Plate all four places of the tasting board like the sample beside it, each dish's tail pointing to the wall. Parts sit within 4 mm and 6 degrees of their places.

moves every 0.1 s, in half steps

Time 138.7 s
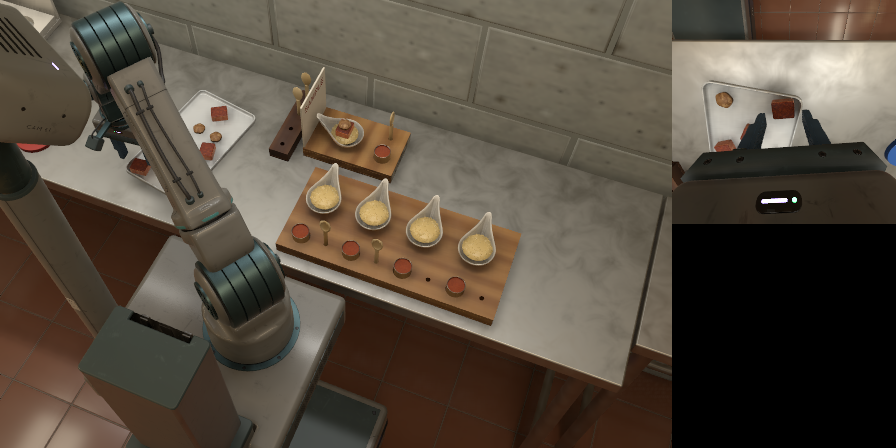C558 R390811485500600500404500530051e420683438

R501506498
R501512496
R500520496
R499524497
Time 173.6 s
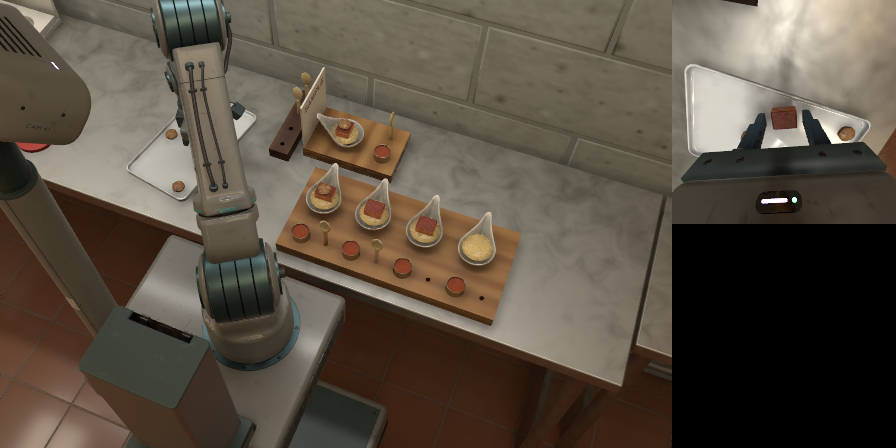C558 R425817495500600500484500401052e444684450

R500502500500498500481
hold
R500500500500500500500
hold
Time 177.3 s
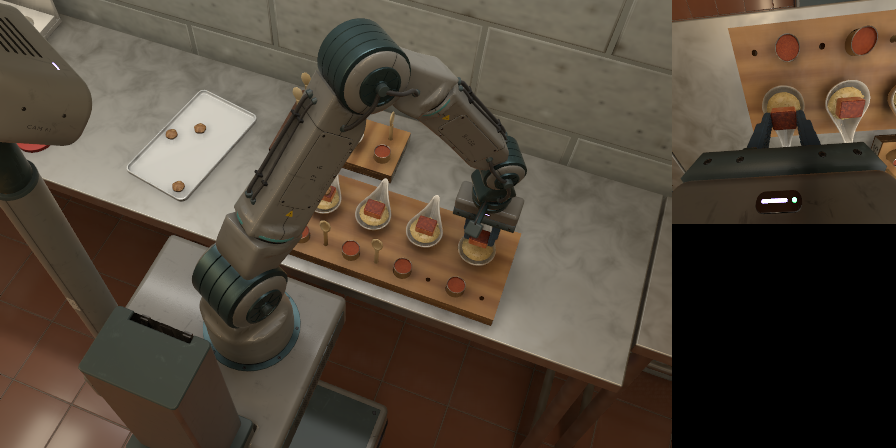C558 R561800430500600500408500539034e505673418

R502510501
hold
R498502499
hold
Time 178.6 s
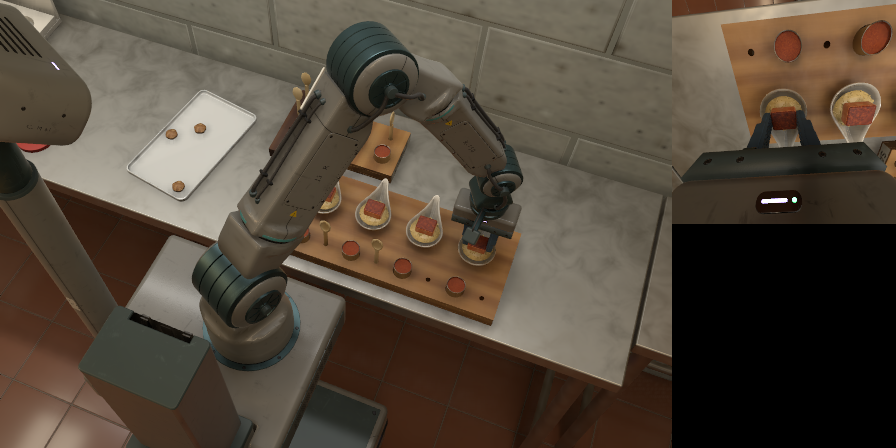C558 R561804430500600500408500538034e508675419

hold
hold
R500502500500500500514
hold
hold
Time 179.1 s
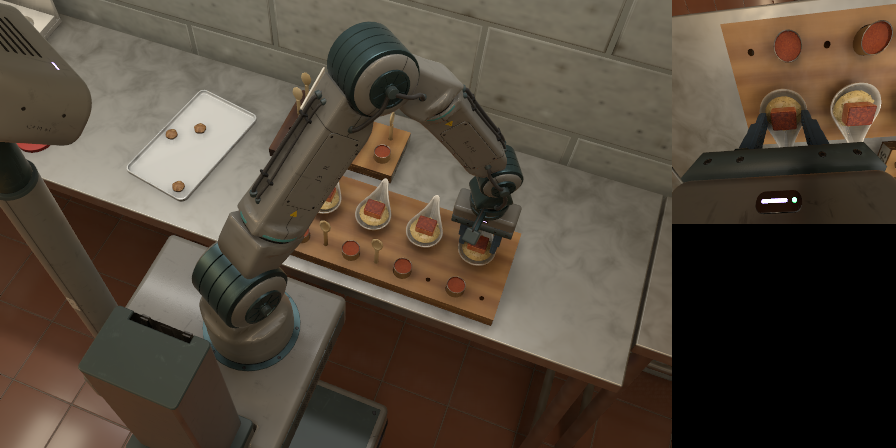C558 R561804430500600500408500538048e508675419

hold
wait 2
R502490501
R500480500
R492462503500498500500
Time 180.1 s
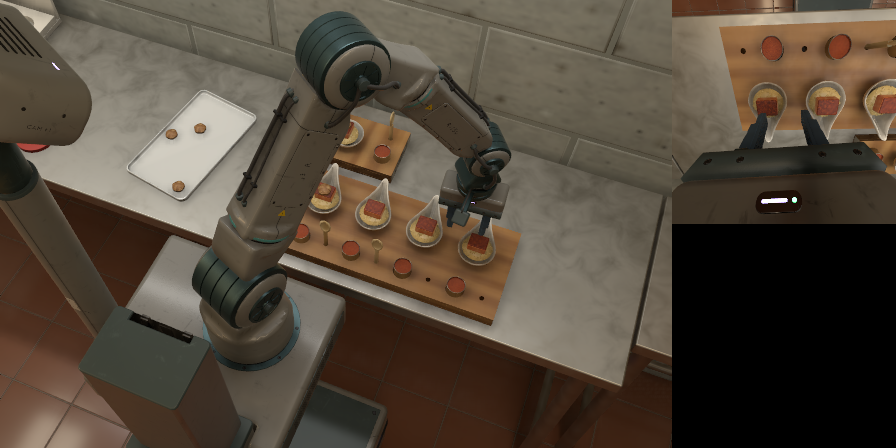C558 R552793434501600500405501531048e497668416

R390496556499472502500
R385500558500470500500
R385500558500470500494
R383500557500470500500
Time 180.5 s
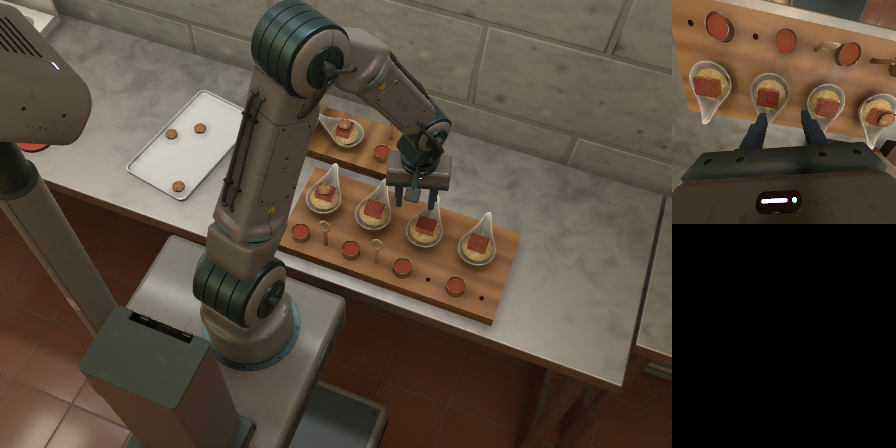C558 R528793446501600500400501510043e484663416

R383500557499470502500
R385500558501472503500e447492509
R385500558502472501500
R383500557500470500500
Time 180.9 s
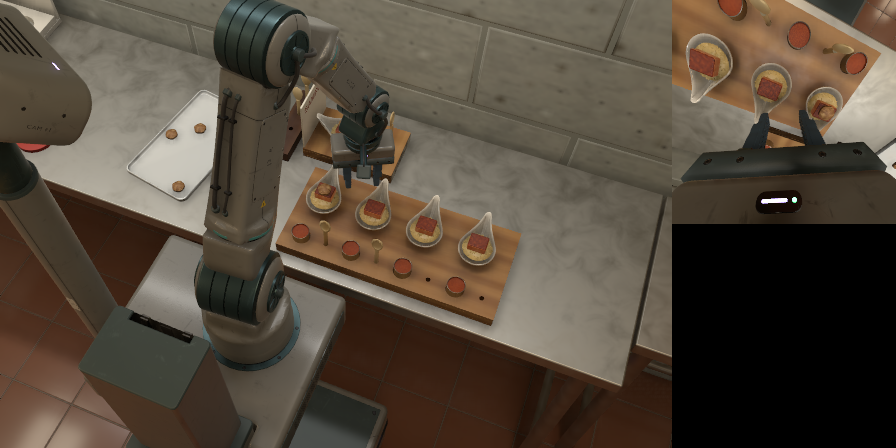C558 R503793458501600500401501488042e473661418

R383500557499470502500
R385500558499470502500
R386502556502472501500
R383506557502472501500
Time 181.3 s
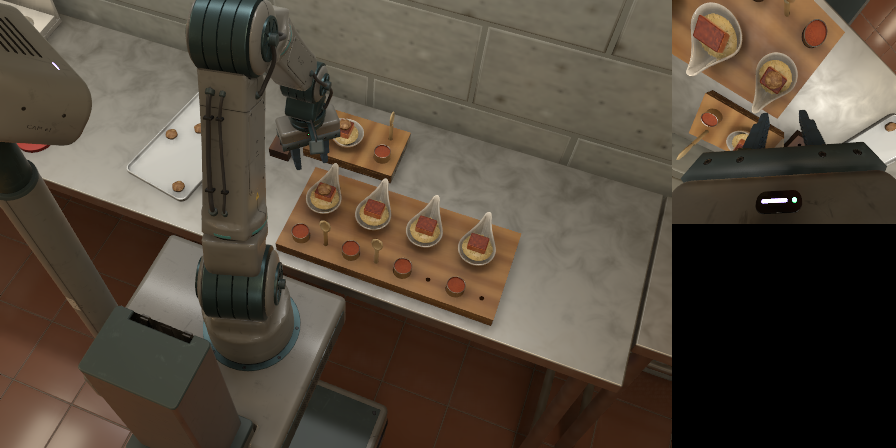C558 R478793470501600500406500467042e464662422

R383512557499470502500
R385520558499470502500
R385526558502470501500
R383530557502470501500
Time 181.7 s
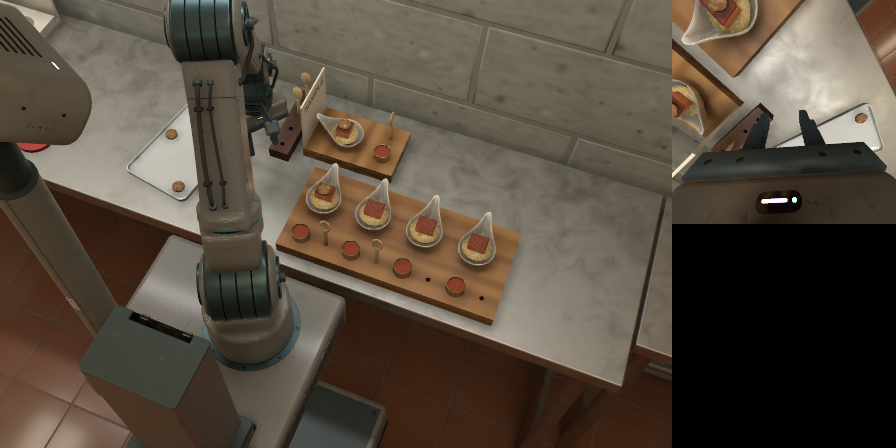C558 R454797483500600500415500447042e454667431

R383532557500470500500
R386532556500472500500
R386532556502472501500e439546545
R386532556502472501500
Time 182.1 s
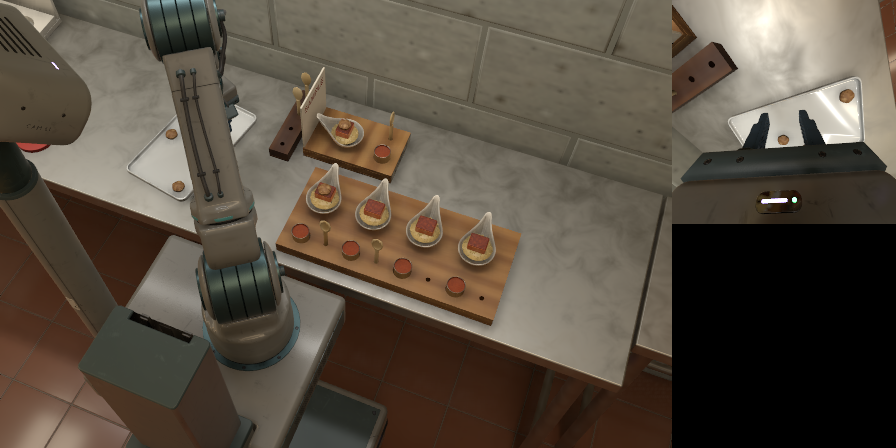C558 R429804495500600500429500430042e442676442

R388532555502472501500
R402528548500474500500
R420522540500478500500
R444518528501486503500
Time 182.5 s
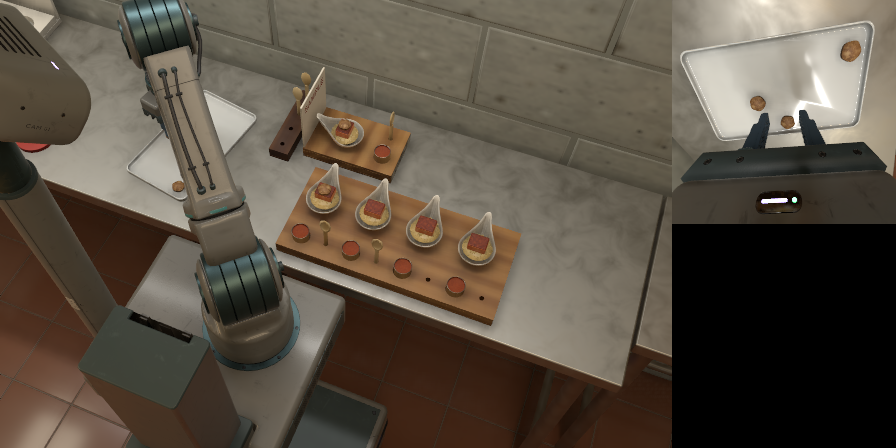C558 R408810505501600499443500418042e432687450

R467514517501492503500
R486506508
R495502502
hold
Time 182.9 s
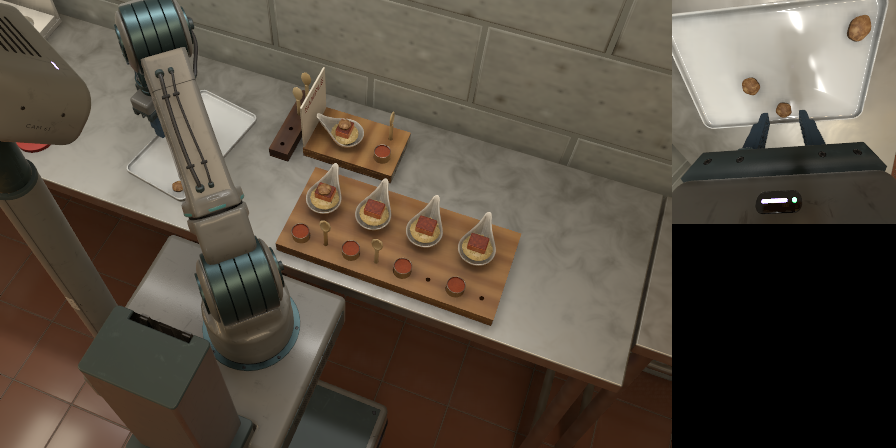C558 R403812507500600500446500416042e430690451

hold
hold
R500504500
R500512500
R498522499
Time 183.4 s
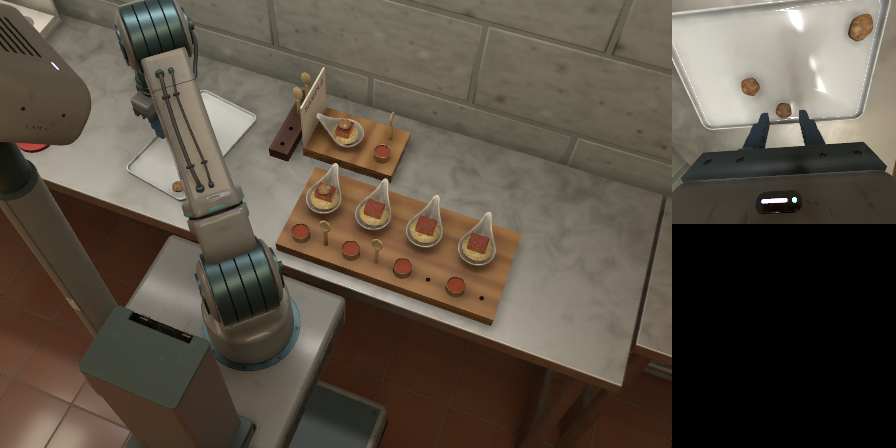C558 R403813507500600500446500416042e430691452

R498526499
R500524500
R500520500
R500512500
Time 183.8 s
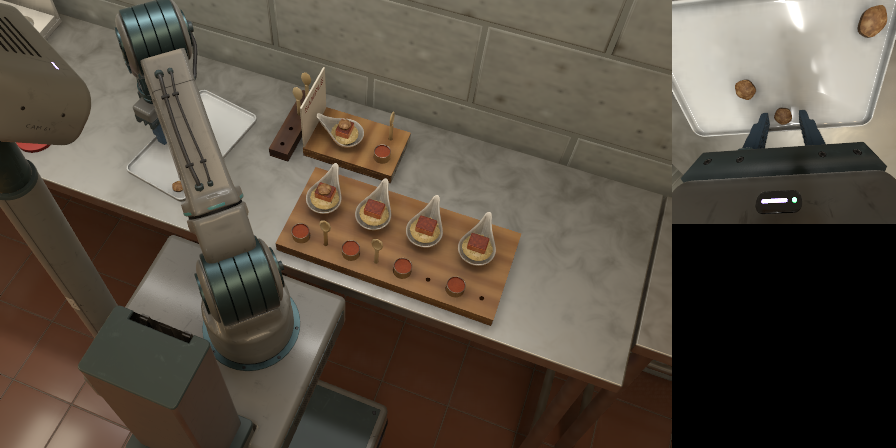C558 R403818507500600500446500416042e429694454

R500506500
hold
R500500500500500500480
hold
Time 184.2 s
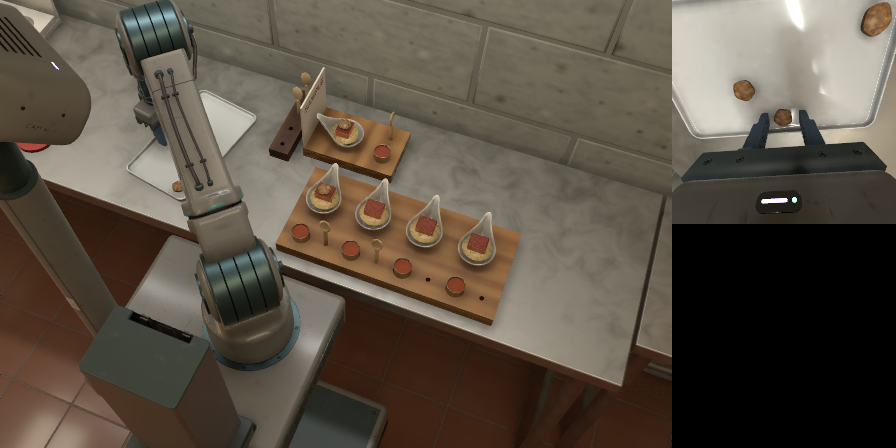C558 R403819507500600500446500416040e429695454

hold
hold
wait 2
R503496499
R506488496
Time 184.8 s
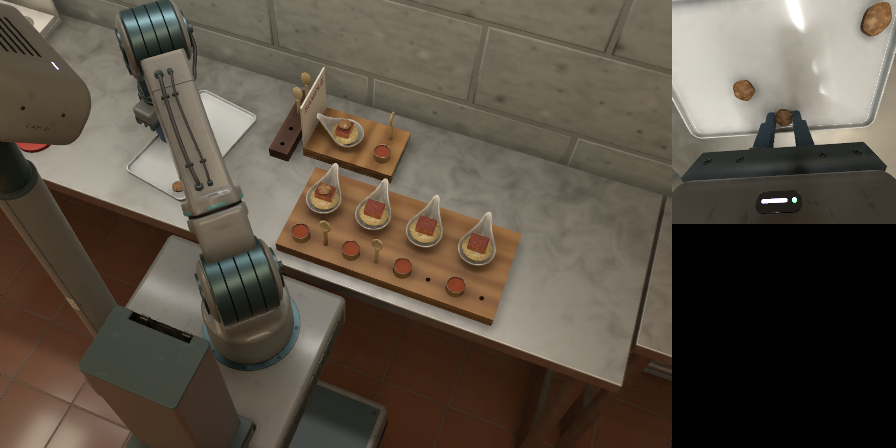C558 R403819507500600500446500416024e429694454

R519472484500502500500
R537458467500506500500
R564448446500512500500
R587444431500516500500
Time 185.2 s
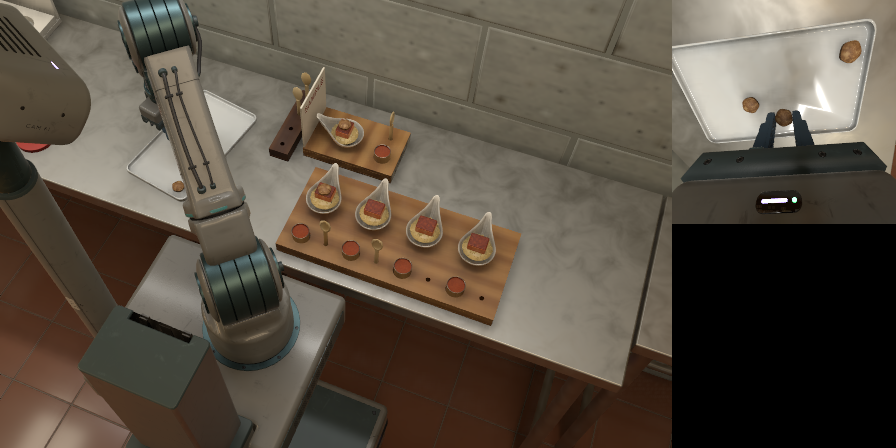C558 R411811501500600500442500418024e434685448

R601442423500518500500
R605442423500518500500
R608444426498518499500
R609450429498518499500e551444425
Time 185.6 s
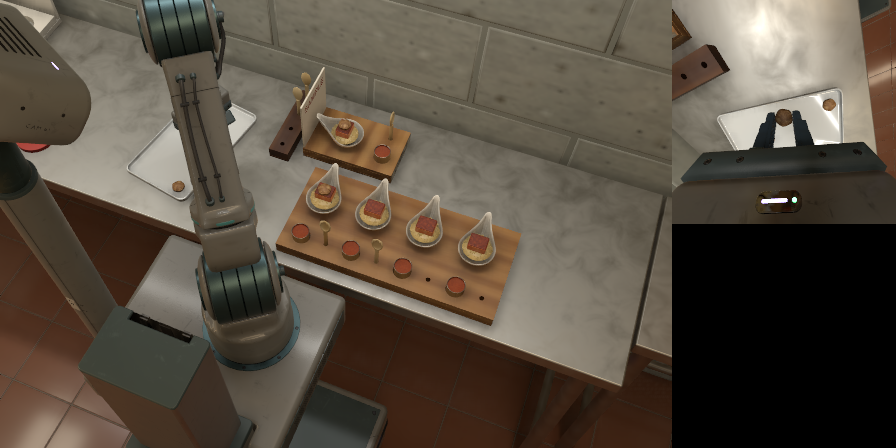C558 R432798485500600501432500426024e447669433

R611462430498518499500
R612474432498520499500
R617486438498520499500
R617496443498518499500
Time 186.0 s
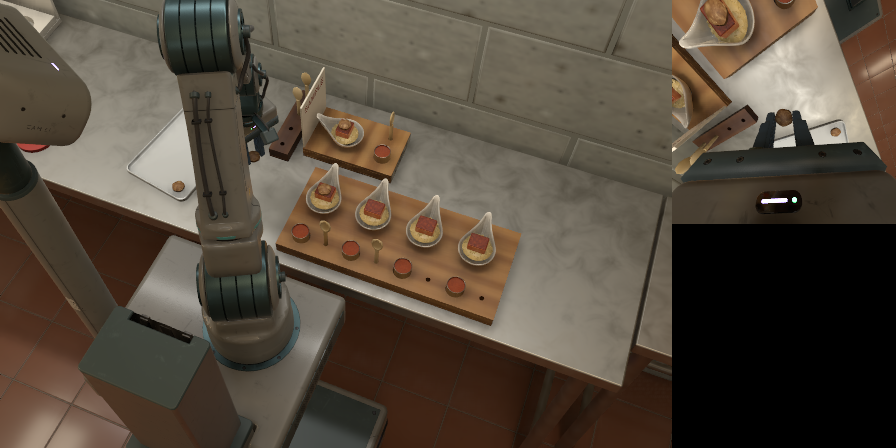C558 R456792471500600500422500437024e457661420

R616500445498518499500
R619500448500518500500
R621500449500518500500
R622500451499518497500
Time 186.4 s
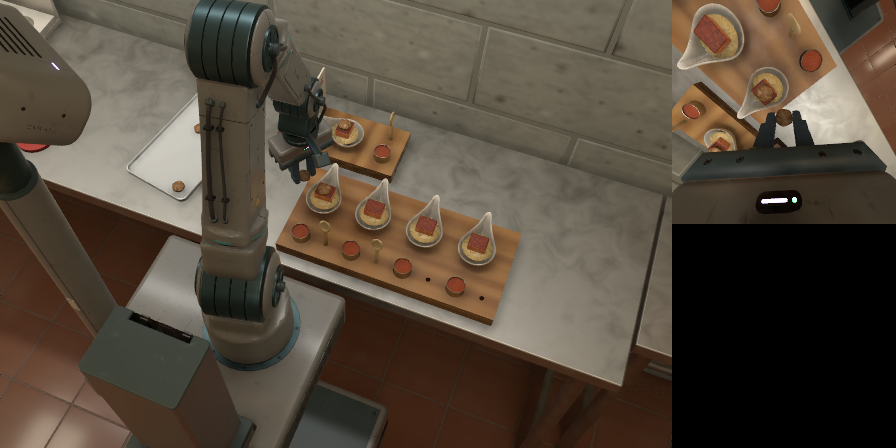C558 R481792459499600500415499448024e467659414

R620500457499518497500
R613502463498516499500
R598512470498514499500
R578520477501512498500
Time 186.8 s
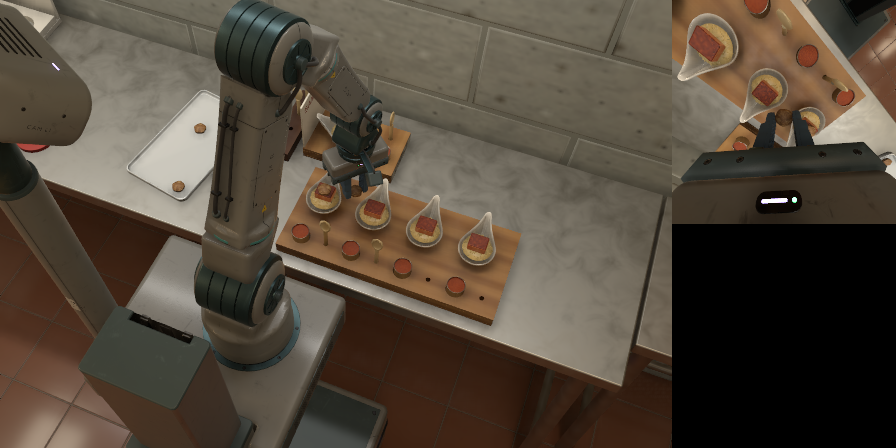C558 R505793451499600500409499458024e476660414

R551524486
R528520494500504500500
R511514498498502499500
R502508501
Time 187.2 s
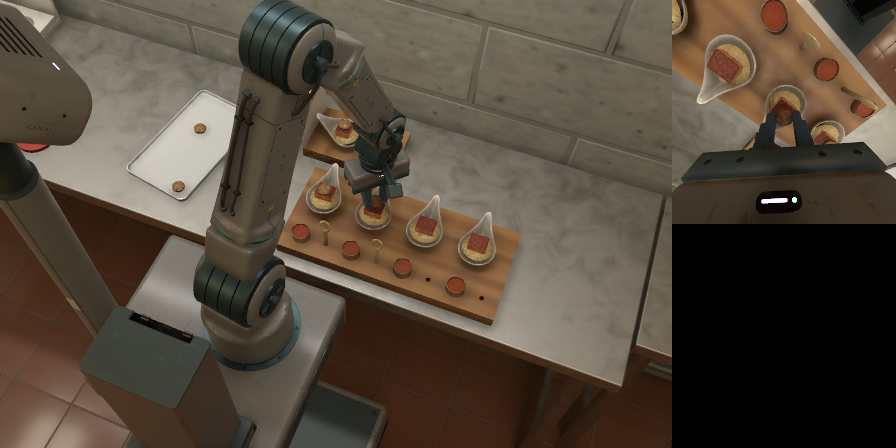C558 R513798449500600500408500462024e482663417

hold
hold
hold
R500506500
R500512500
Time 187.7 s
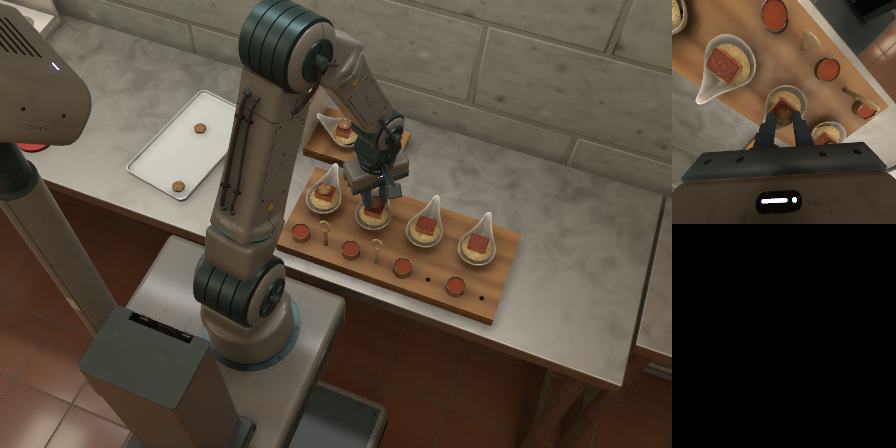C558 R512798449500600500408500462024e482663418

R500516500
R500514500
R498510499
R500506500
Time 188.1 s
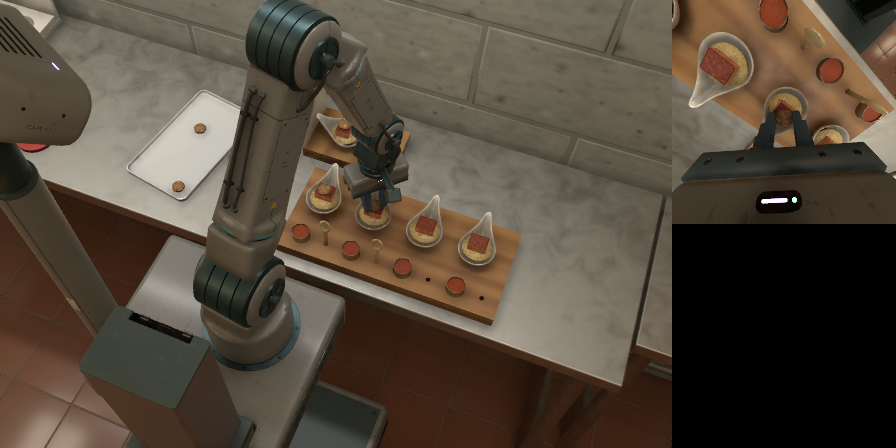C558 R512801449500600500408500462024e484664420

R500502500
hold
hold
R500502500500500500514
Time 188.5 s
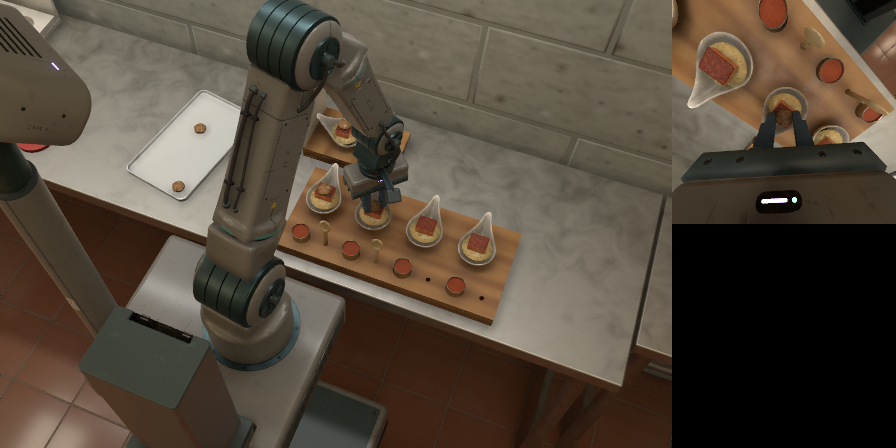C558 R512801449500600500408500462025e484664420

hold
hold
hold
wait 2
R500494500
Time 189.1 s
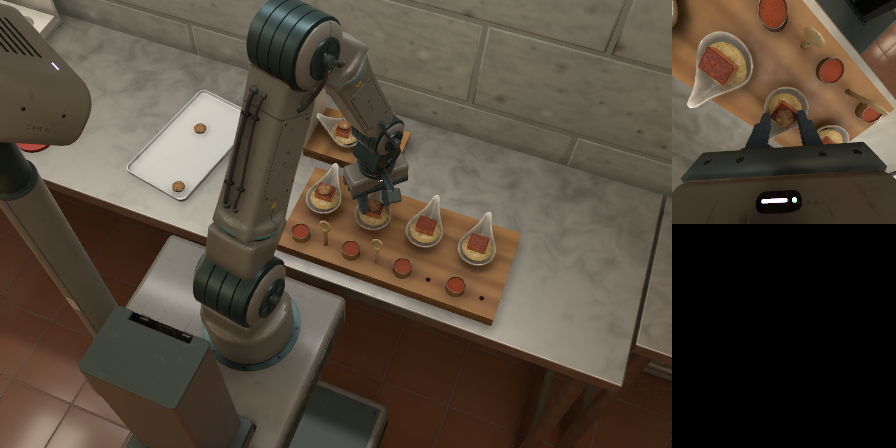C558 R512801449500600500408500462038e484664420

R500484500
R494468504
R483458511
R460466525e458484488
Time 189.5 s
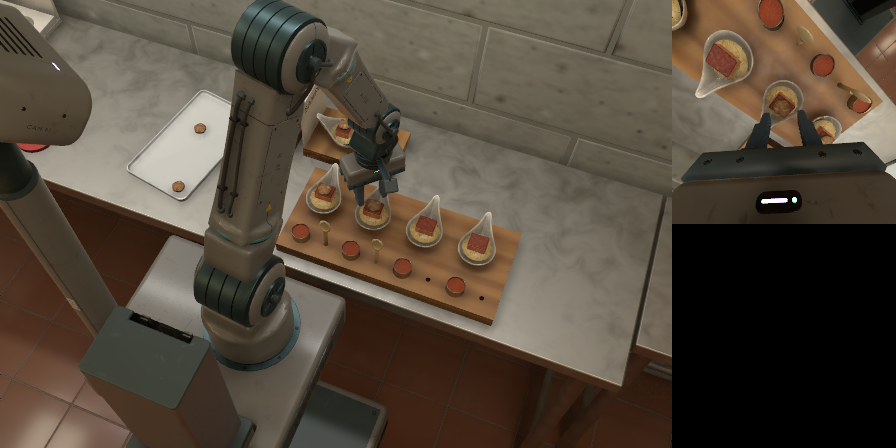C558 R510794451500600500408500462038e480662416

R438480542500502500500
R415492557
R404496563502502501504
R399498566502504501500
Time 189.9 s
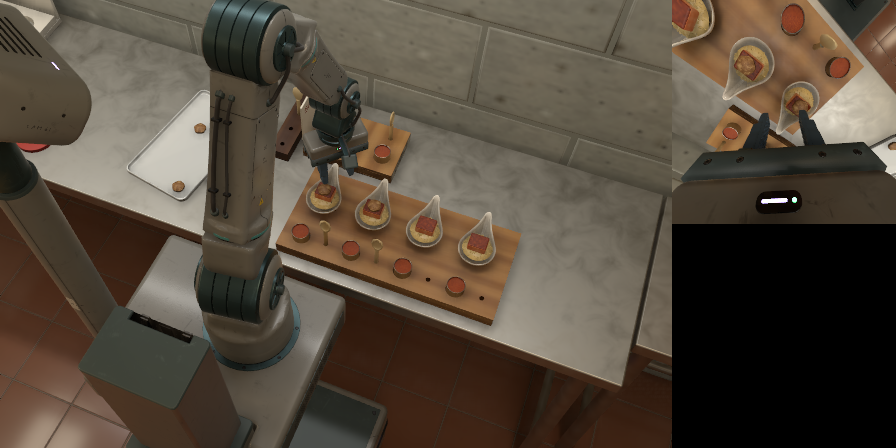C558 R492793463500600500407500463042e470661418

R400500568
R398500568500502500500
R399500566
R399500566501502503500
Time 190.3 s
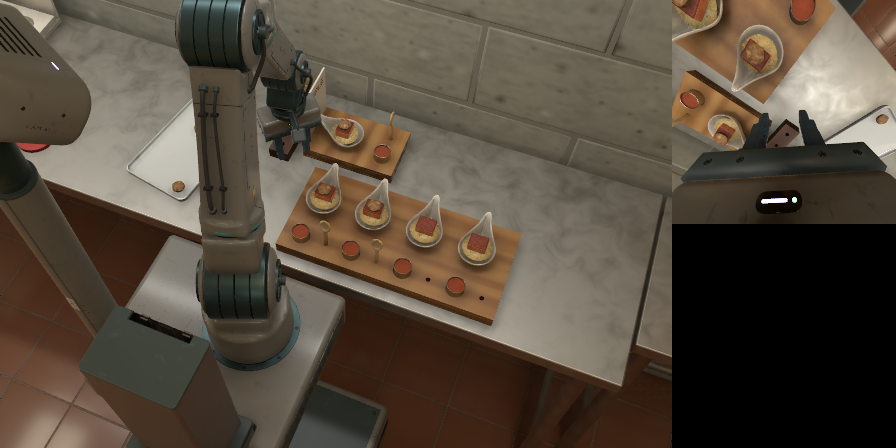C558 R470793477501600500406501465042e461663424

R401502566501504503500
R401508566
R399518566500502500500e444532545
R399532566500502500500e440542554
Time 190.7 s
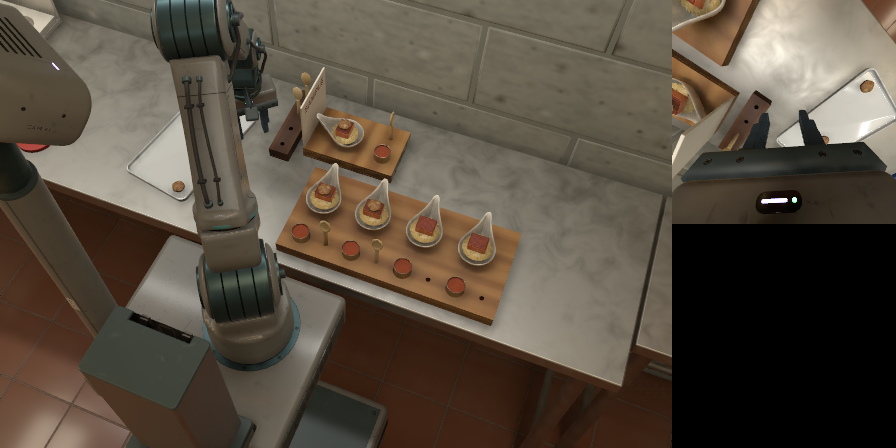C558 R449796491500600500406500467042e451668433

R399542566500502500500e441550557
R401548566502502501500e444556555
R404548563502504501500e445560552
R416544555e450558545
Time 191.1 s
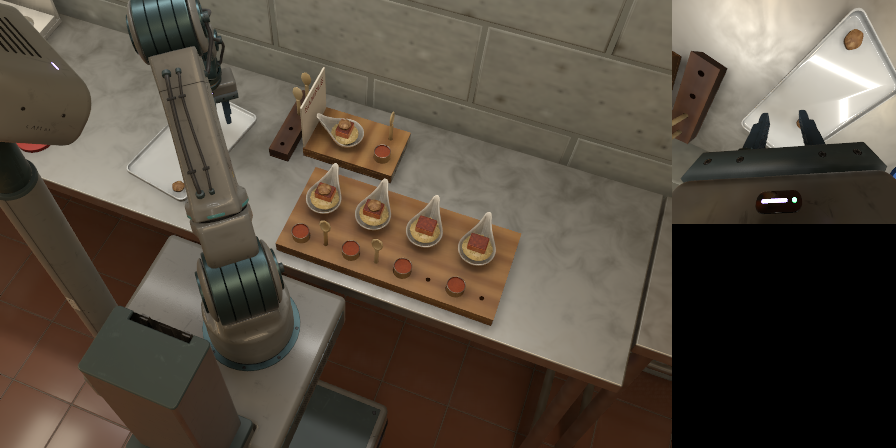C558 R428806505501600499405500469042e438680445

R431538546e458552535
R451530532
R470520521
R487510510
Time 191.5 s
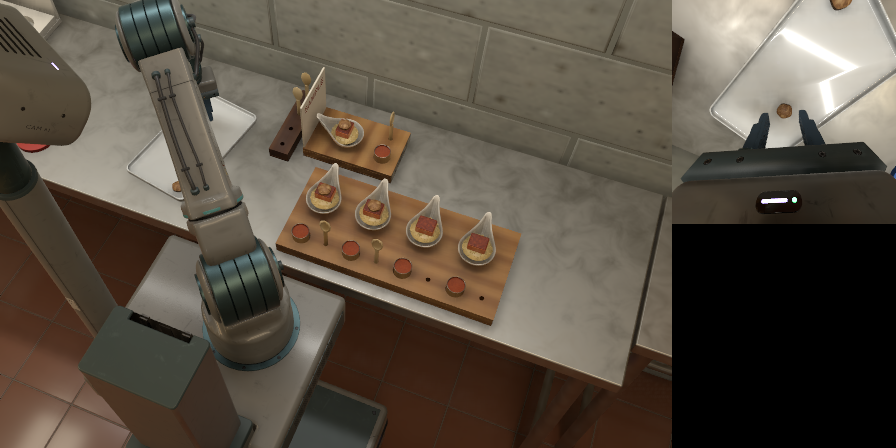C558 R418811511501600500405500469042e431689451

R497504503
R500502500
hold
hold
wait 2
